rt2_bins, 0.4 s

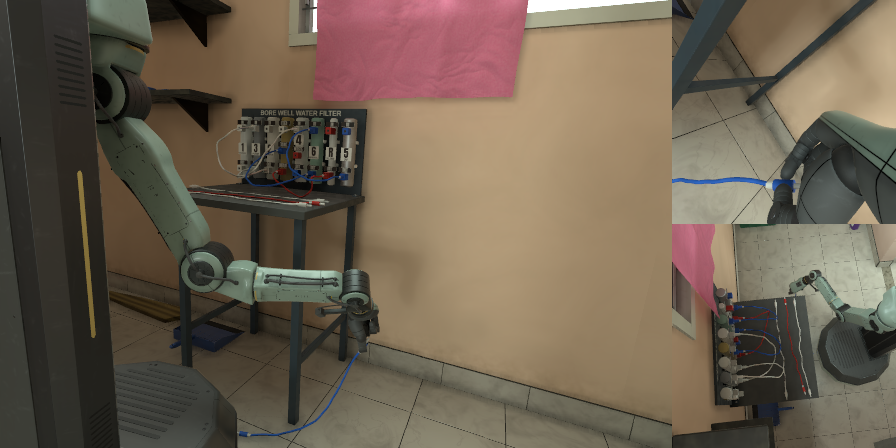R 355 -528 354, 6 -22 -97, 99 13 4, 1, tips 22 41 129, 24 69 131, 8 53 79, -13 50 71. Base. Camera -565 -648 887, 95 23 -20, 24 -97 5

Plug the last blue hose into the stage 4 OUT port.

0 128 128 158 128 128 128 255 128 128 128 129 127 128 128 128 128 128 128 128 128 128 128
